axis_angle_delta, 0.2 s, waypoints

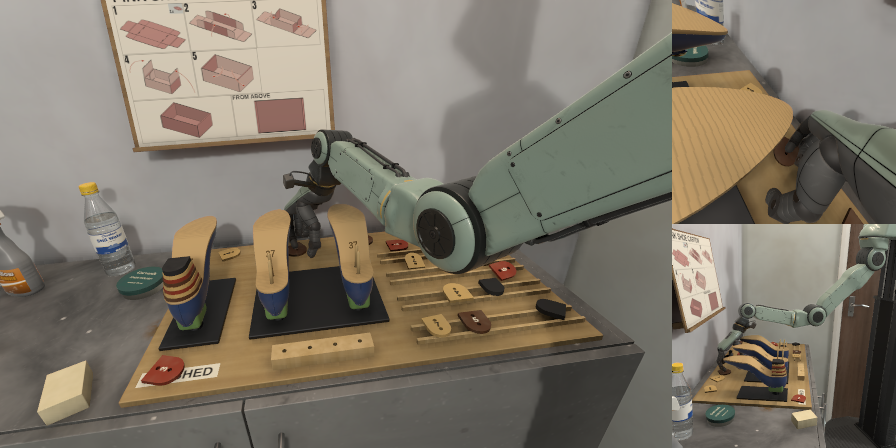R 787 49 38, -20 12 -97, 98 11 -18, 42, tips 19 14 143, 19 99 144, 8 52 89, -14 48 80. Base. Camera 144 282 423, 80 -41 -43, -47 -88 -5

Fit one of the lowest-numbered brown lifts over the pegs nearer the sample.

position: 0.0 -0.1 0.4; rotation: -0.44 0.83 -0.35 0.4; gripper: 4.4; thumb: 0.0 0.0 0.0; index: -0.1 0.3 0.0; middle: 0.0 0.0 -0.1; ring: 0.0 0.0 0.0
base: 0.0 0.0 0.0
